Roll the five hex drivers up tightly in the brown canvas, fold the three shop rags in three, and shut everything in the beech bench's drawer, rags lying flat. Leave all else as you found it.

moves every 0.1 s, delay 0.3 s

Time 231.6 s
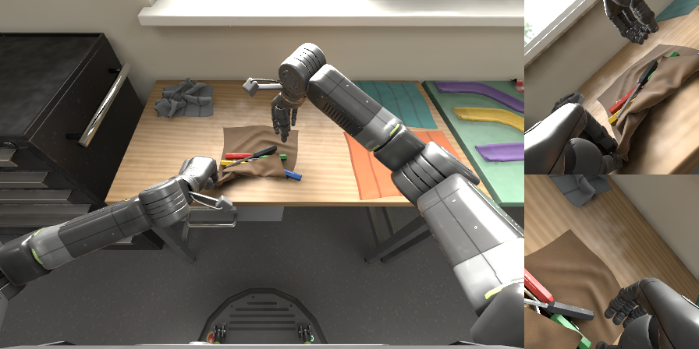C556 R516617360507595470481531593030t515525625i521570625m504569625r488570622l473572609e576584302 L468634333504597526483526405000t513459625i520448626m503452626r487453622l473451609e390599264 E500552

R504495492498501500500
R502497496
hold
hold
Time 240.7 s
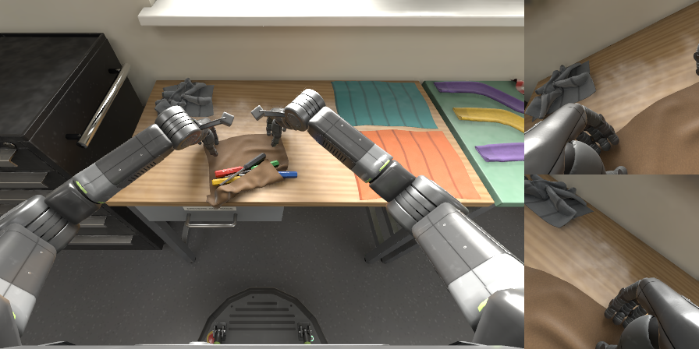C556 R509635374483599498484500599030t515525625i521570625m504569625r488570622l473572609e576597294 L465635364518598503517500401028t515475624i521432625m504432625r488431622l472429609e404596283 E500552

Rm500501501 Lm500499501
hold
hold
Rm500502501
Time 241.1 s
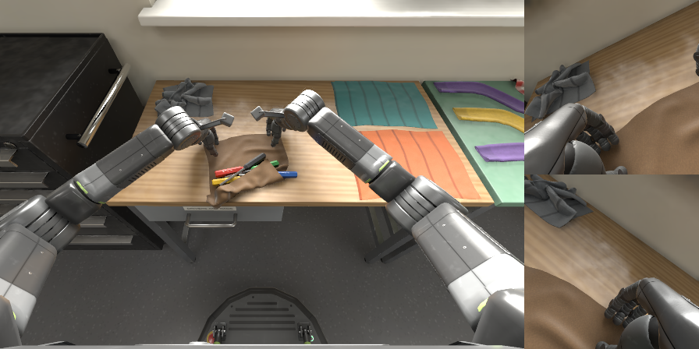C556 R509635374483599498484499599030t515525625i521570625m504569625r488570622l473572609e576597294 L465635364518598503517500401028t515475624i521432625m504432625r488432622l472429609e404596283 E500552

R501501499 L501501501
R502501500 L502501502r500499499
R504501502499502501500 L503500505500502500500
R506501504499503501500 L504500509500503500500m499498501r500499500
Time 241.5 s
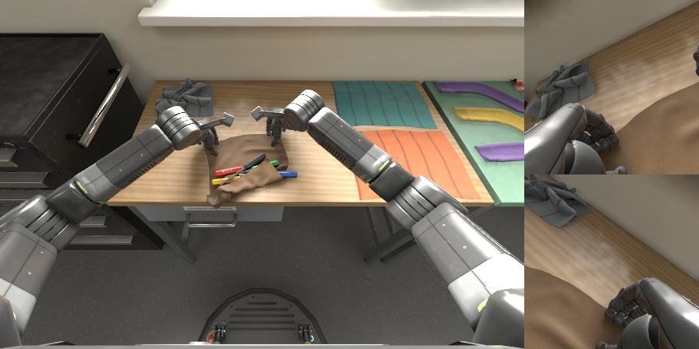C556 R509635375483599498484499599030t515525625i521570625m504569625r488570622l473572609e576597295 L465635365518598503517500401028t515475624i521432625m504432625r488431622l472429609e404596283 E500552

R508502505500504500500 L505500513500504500500m499497501
R510502506500504500500m499503501 L506500514499505500500
R510502507499505500500 L507500515499505500500m500496501
R511502507499506500500 L507499515500505500500
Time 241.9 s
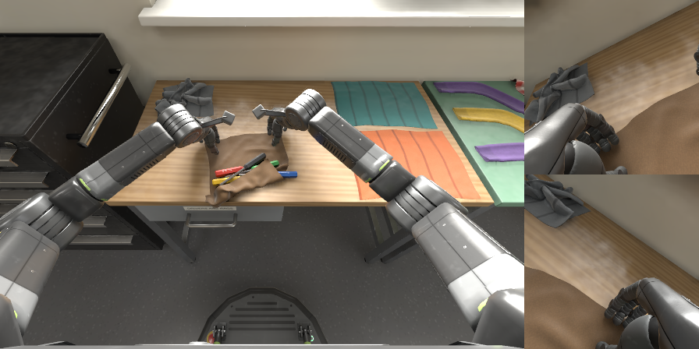C556 R511635376482598498486500599030t515525625i521570625m504568625r488570622l473572609e576597295 L467635368518598503514500401027t515475624i521432625m504434625r488431621l472429609e407595286 E500552

R511503507499505500500 L507499516500505500500m500496502
R511503507500505500500m500504502 L506499516500505500500m500496502
R511503507500505500500 L507499515500505500500
R511503506499505500500m499505502 L506500515501504500500
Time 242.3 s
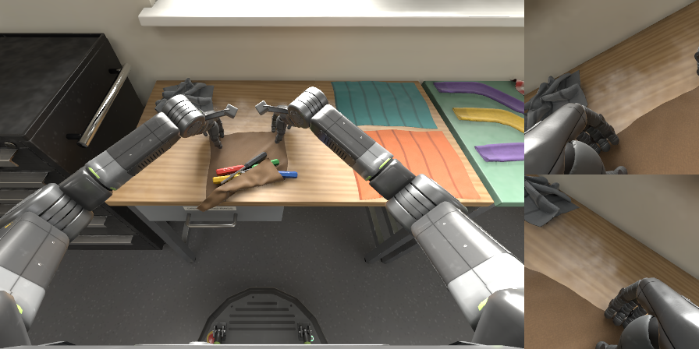C556 R514635379482598499493500600030t515525625i521570625m504568624r488569621l473572609e576596295 L469635374517598501507500400028t515475624i521432625m504432625r488431621l472429609e411594290 E500552

R510503505499505499500 L506500514501504500500
R509503504499504499500r499502500 L504500511500503500500
R507503503499503500500m500506503 L503500508500502500500m500497501
R506503502r499502501 L502500505500502500500
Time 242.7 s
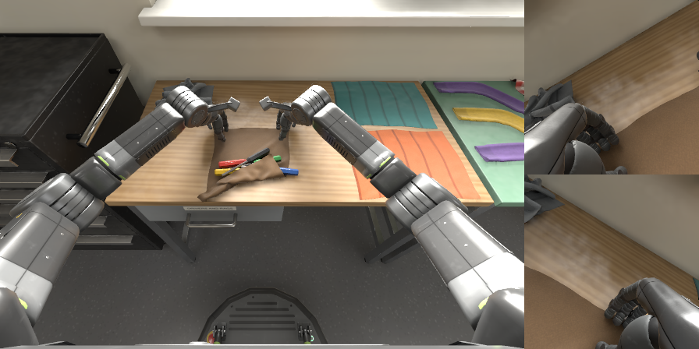C556 R517635382482598500499499600030t515525625i521570625m504568625r488569621l473572609e576596296 L471635380517598500501500400028t515475624i521432625m504432625r488431621l472429609e414592293 E500552

hold
R504503500m499507503 Lm500497501
hold
R503503500499501500500
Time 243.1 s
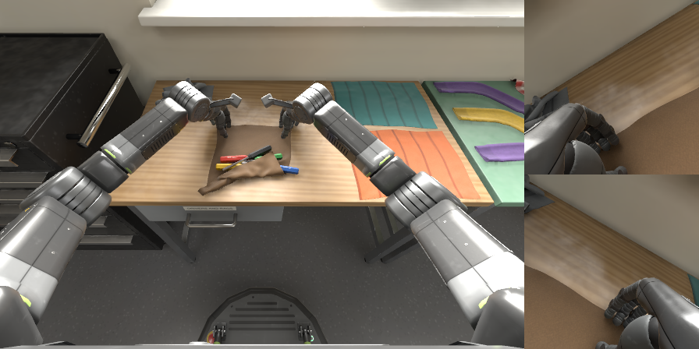C556 R519635384482598501502500600029t515525625i521570625m504568625r487570621l473572609e575596296 L472635384517599499496500400028t515475624i521432625m504431625r488431621l472429609e417591295 E500552

Rm499507502r501500500
hold
hold
Rm499507502
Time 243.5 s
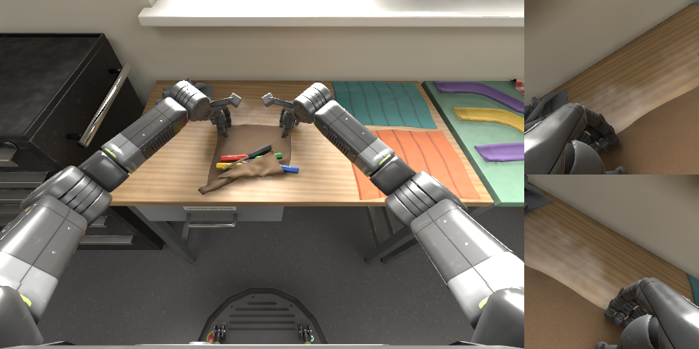C556 R519635384482598501503500600030t515525625i521570625m504568625r487570622l473572609e575596296 L473635384517599499496500400028t515475624i521432625m504431625r488431621l472429609e417591295 E500552

hold
hold
Lm500498500
R501499499500500500500t500495500i500504500m500512502r500504499l500505500
R502499499t500492499i500508500m500517501r500509499l500508500
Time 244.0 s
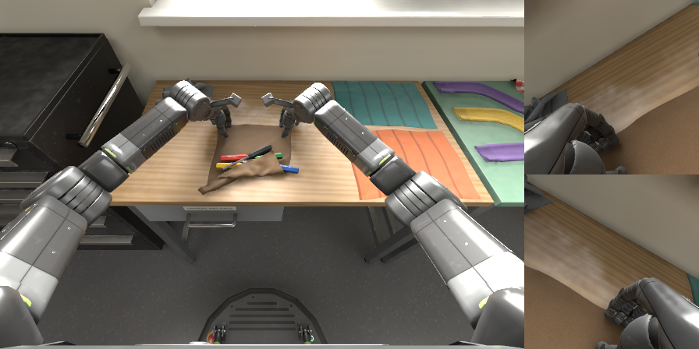C556 R519635384482598501503500600030t515525625i521570625m504569625r488570622l473572609e575596296 L473635384517599499496500400028t515475624i521432625m504431626r488431621l472429609e417591295 E500552

R503497499499501500500m500516501r500507500 Lm500499501
R503492499t500496500m499511500 L500499499
R500487497498499500500m499505500 Lm499499501
R497485493496497500500m500495499
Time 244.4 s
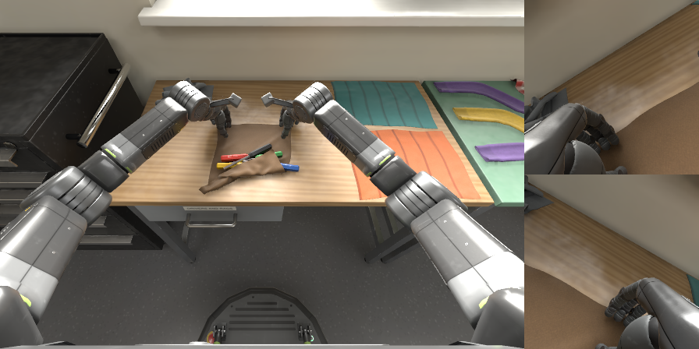C556 R519635383482598501503500600044t515519624i521575625m504580626r488577621l473578609e576595296 L473635384517599499496500400028t515475624i521432625m504431625r488431621l472429609e417591295 E500552

R495486488492495500500m501491499r500499500
R492488483489494499500m501492499 Lm500499501
R490489480488493499500
R489490479487492499500m500498500
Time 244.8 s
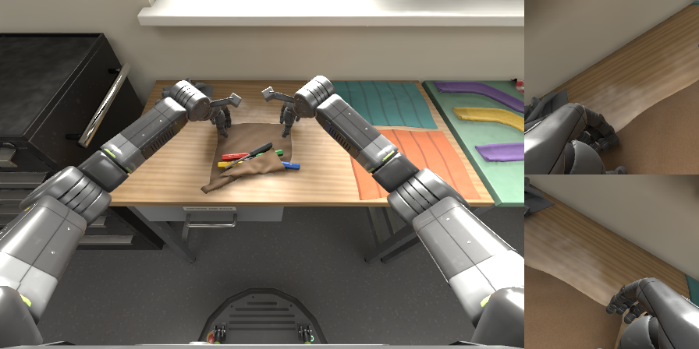C556 R519630381482598496501504600050t515516625i521577625m504584626r488578622l473579609e576593297 L472635384517599499496500400028t515475624i521432625m504431625r488431621l472429609e417591295 E500552

R490491479486492499500
R489492479486492498500 Lm500500501
R491496481489493498500
R493499483492495499500 Lm500500501
